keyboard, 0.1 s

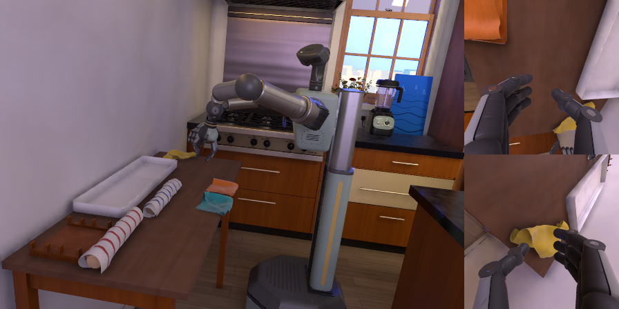R -175 467 1869, -41 68 -61, -38 -74 -56, 40, tips 0 -30 145, 23 28 146, 0 28 147, -23 28 146. L -101 434 1533, -16 98 11, -97 -18 13, 32, tips 0 26 144, 23 -24 147, 0 -24 147, -23 -25 147. Base. Camera 545, 2 27 96, 100 -8 0

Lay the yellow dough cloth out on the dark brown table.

R> a1 f4 s2
